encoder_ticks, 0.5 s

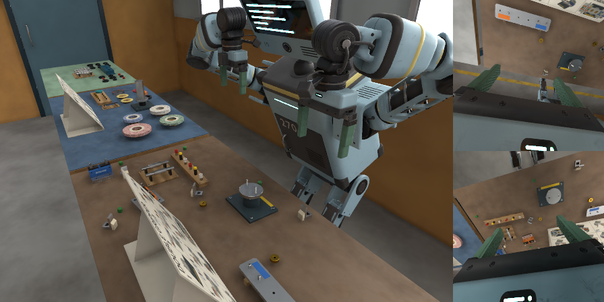R joints 140 18 -66 98 -58 115 -88, 361 -58 399, 0 0 -100, 0 100 0, 110. L joints 14 131 31 94 131 -99 23, 414 399 394, 2 -1 -100, 0 -100 1, 110. Torso joints 426. Base. Camera 894 831 701, -43 -77 -47, -86 50 -3
3646,2256,1294,3161,1385,3358,1049,110,2203,3534,2398,3113,3544,919,2307,110,426,0,0,2048

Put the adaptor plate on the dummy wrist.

3646,2256,1294,3161,1385,3358,1049,110,2314,3453,2269,3100,3498,937,2201,110,426,0,0,2048
